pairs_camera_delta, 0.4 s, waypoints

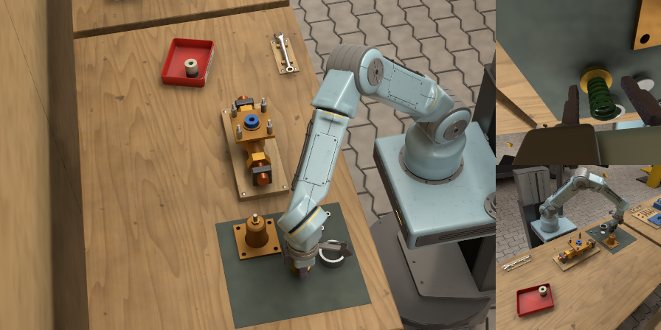R 119 230 1676, 6 64 77, -18 -75 63, 58. Base. Camera 1480, -5 -64 -77

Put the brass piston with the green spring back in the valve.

position x=+1 y=+7 z=+14 rotation rx=-0.1 ry=+0.0 rz=+0.1 | base forward=+0 left=+0 turn_left=+0.0
